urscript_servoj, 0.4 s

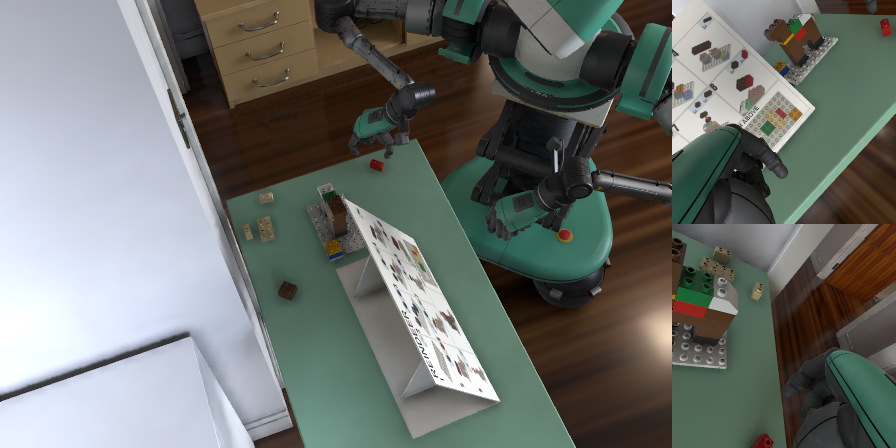R joints 117 77 -98 143 65 -115 132, 405 -307 89, 1 1 -100, 31 -95 0, 38, tips 15 10 124, 15 83 126, 7 43 74, -10 40 66, -22 40 59. L joints 87 52 -61 123 81 -68 9, 486 56 123, 0 -4 -100, -52 85 -3, 30, tips 15 -16 124, 15 -77 125, 7 -44 74, -10 -40 66, -22 -39 59. Torso joints 105. Base. Camera 1369 249 1546, -44 -31 -84, -47 88 -8
servoj([2.0502, 1.3499, -1.7125, 2.4955, 1.1265, -2.0039, 2.3056]) # right
rq_move(154) # right
set_thumb([0.015, 0.010, 0.124]) # right
set_index([0.015, 0.083, 0.126]) # right
set_middle([0.007, 0.043, 0.074]) # right
set_ring([-0.010, 0.040, 0.066]) # right
set_little([-0.022, 0.040, 0.059]) # right
servoj([1.5249, 0.9157, -1.0628, 2.1457, 1.4130, -1.1905, 0.1484]) # left
rq_move(177) # left
set_thumb([0.015, -0.016, 0.124]) # left
set_index([0.015, -0.077, 0.125]) # left
set_middle([0.007, -0.044, 0.074]) # left
set_ring([-0.010, -0.040, 0.066]) # left
set_little([-0.022, -0.039, 0.059]) # left
set_torso([0.105])
set_base([0.000, 0.000, 0.0000])

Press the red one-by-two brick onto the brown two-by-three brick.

servoj([2.2602, 1.2796, -2.0223, 2.4748, 1.2515, -2.0050, 2.6480]) # right
rq_move(155) # right
set_index([0.015, 0.084, 0.126]) # right
set_middle([0.007, 0.043, 0.073]) # right
servoj([1.5315, 0.9153, -1.0581, 2.1468, 1.4176, -1.1957, 0.1502]) # left
set_index([0.015, -0.078, 0.125]) # left
set_middle([0.007, -0.044, 0.073]) # left
set_little([-0.021, -0.039, 0.059]) # left
set_torso([0.103])
set_base([0.000, 0.000, -0.0002])
